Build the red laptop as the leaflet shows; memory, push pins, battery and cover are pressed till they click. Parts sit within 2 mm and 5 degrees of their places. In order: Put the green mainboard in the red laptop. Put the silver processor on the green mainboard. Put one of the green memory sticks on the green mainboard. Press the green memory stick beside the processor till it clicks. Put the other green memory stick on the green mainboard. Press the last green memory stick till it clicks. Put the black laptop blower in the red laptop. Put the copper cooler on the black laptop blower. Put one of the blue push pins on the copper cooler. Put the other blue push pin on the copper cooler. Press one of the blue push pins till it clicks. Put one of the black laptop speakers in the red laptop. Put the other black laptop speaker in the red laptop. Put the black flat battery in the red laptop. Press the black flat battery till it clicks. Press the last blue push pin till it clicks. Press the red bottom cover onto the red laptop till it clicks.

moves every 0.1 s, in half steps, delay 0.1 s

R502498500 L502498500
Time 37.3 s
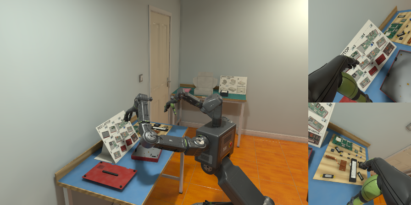C517 R537661706500600500425500566096t515488623i521606624m504606625r487607622l472604602e617653711 L465646612500600501575501434096t515512623i521394624m504394625r487393622l472396602e495643536

hold
Li501500500r500511501l500502501
Li502500500m501500500r500542494l502524507
R504498499 Lm502500500r502564467l506554496
Li502500500r503552448l507562468
Lr502525453l504539454
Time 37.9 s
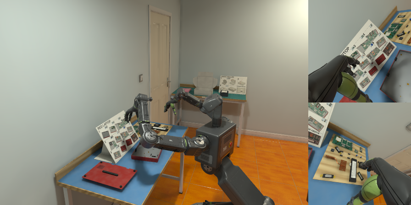C517 R537661706500600500425500566096t515488623i521606624m504606625r487607622l472604602e617653711 L465646612500600501575501434096t515512623i523395624m505394625r488436615l474421609e495643536

Ll502512462
hold
Lr500499497
R509488505 Lr500500498l500500498
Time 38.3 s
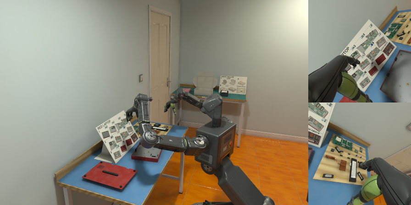C517 R537661706500600500425500566096t515488623i521606624m504606625r487607622l472604602e618653711 L465646612500600501575501434096t515512623i524395624m506394625r490460568l479461562e495643536

R518470509e520474501 Lr500499499
R535456519e535464503 L504496499
R551452531
R565456541e556478508
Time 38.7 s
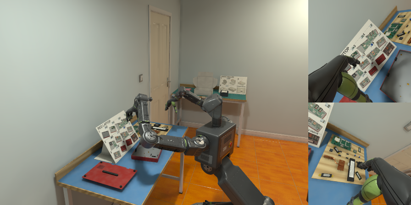C517 R540656708500600500425500566096t515488623i521606624m504606625r487607622l472604602e621648711 L465646612500600501575501434096t515512623i524395624m506394625r490460566l478461560e495643536

R574460550e568478508
R581468553
R583474552
R582478550
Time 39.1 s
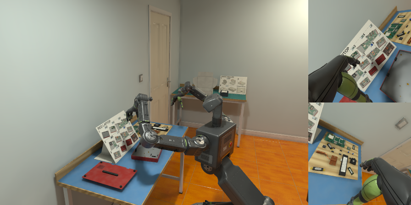C517 R555648718500600500425500566096t515488623i521606624m504606625r487607622l472604602e635644713 L465646612500600501575501434096t515512623i524395624m506394625r490460566l478461560e495643536

R582480550 L502498500
R580484551
R576484547
R565486541
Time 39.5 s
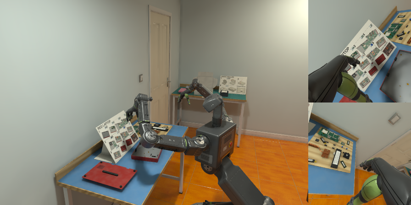C517 R572644729500600500425500566096t515488623i521606624m504606625r487607622l472604602e648646713 L465646612500600501575501434096t515512623i524395624m506394625r490460566l478461560e495643536

R551486533
R533488519
hold
hold
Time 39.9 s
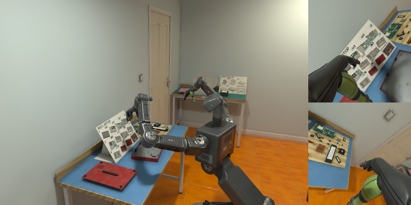C517 R584642736500600500425500566096t515488623i521606624m504606625r487607622l472604602e654647713 L465646612500600501575501434096t515512623i524395624m506394625r490460566l478461560e495643536

hold
R502498498
hold
R504496497 L504496497
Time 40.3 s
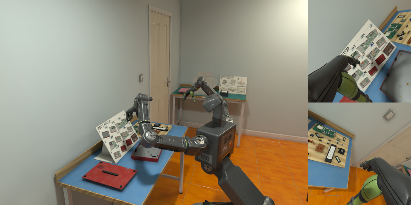C517 R583642736500600500425500566096t515488623i521606624m504606625r487607622l472604602e654647713 L465646612500600501575501434096t515512623i524395624m506394625r490460566l478461560e495643536

L503496495
hold
hold
L502498500
B501498500
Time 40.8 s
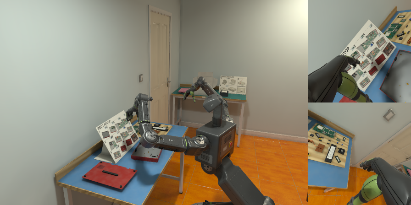C517 R584641736500600500425500566096t515488623i521606624m504606625r487607622l472604602e655647713 L465646612500600501575501434096t515512623i524395624m506394625r490460566l478461560e495643536

B504491502
B509482503
B513473505
B517466506
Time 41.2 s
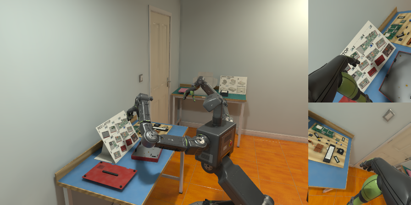C517 R584641742500600501424500565096t515488623i521606624m504606625r487607622l472604602e656647720 L467646617500600501576501435096t515512623i524395624m506394625r490460566l478461560e498643543

B520458508
B524452509
B526447509
B528443510
